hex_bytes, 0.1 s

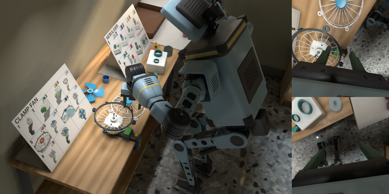R 371 1077 1729, 0 100 0, 50 0 87, 110. L 27 1149 1165, -1 100 1, 100 1 -9, 58. Base. Camera 1303, 5 68 73, 100 -8 0

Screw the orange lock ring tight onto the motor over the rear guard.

8008008008008008000009127DC8118057FC731781800800800
